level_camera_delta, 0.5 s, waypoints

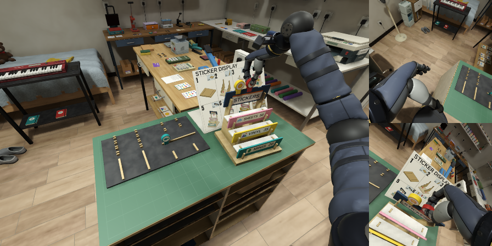R 256 292 585, 6 100 1, -37 2 93, 6, tips 15 35 124, 21 56 125, 6 55 125, -10 43 56, -22 42 51. L -424 211 109, 47 78 43, 88 -36 -31, 96, tips 15 12 123, 21 -106 124, 4 -106 125, -13 -107 122, -28 -104 102. Base. Head -20 41. Camera 572, 0 66 75, 100 0 0

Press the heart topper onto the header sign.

R500496500500500500494t505540479i498481492m498481489r500500500l501499500 L500499500 B500500501
